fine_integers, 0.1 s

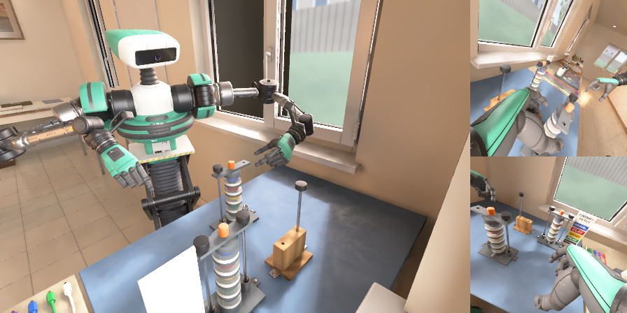R 416 -87 233, -10 31 -94, 94 34 1, 49, tips 15 3 124, 15 90 125, 6 44 75, -10 40 66, -22 39 59. L 443 281 248, -37 -80 -47, -91 42 1, 49, tips 15 -3 125, 15 -90 125, 7 -44 74, -10 -41 66, -21 -39 59. Base. Camera 1095 -56 583, -85 33 -41, 38 92 -5
41557,-8714,23346,-16359,-23434,-2890,4867,1464,333,12402,1512,9005,12538,569,4395,7461,-969,4020,6562,-2153,3878,5932,44272,28122,24830,11527,-17938,6853,4856,1530,-333,12451,1501,-9015,12528,666,-4363,7360,-966,-4050,6564,-2104,-3871,5934,0,0,0

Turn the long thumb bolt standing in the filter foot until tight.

41532,-8721,23371,-16358,-23433,-2892,4864,1470,343,12405,1515,9025,12537,567,4396,7471,-970,4024,6490,-2138,3886,5934,44207,28250,24463,11619,-17400,7235,4840,1536,-340,12453,1493,-9001,12513,667,-4364,7370,-972,-4065,6565,-2079,-3861,5928,8,-1,0
